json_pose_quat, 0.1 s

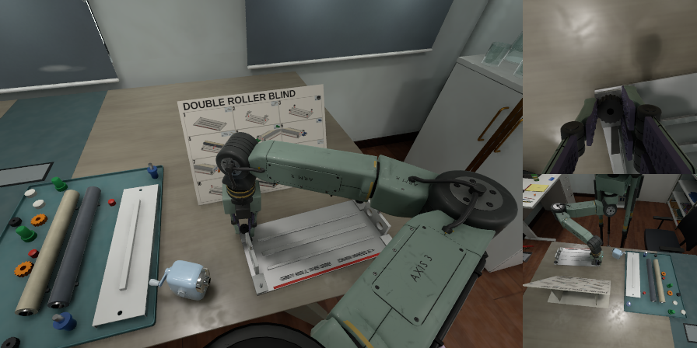R 605 59 786, 0 0 -100, 15 -99 0, 22. Base. Head 2 45. Camera 238 3 1346, 71 2 -70, 3 -100 0
{"arm": {"position": [0.605, 0.059, 0.786], "rotation": [0.002, -0.997, -0.075, 0.000], "gripper": 0.022}, "base": [0.000, 0.000, 0.000], "head": [0.031, 0.780]}

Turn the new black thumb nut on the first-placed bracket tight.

{"arm": {"position": [0.605, 0.058, 0.786], "rotation": [-0.003, -0.977, -0.213, 0.001], "gripper": 0.037}, "head": [0.033, 0.781]}
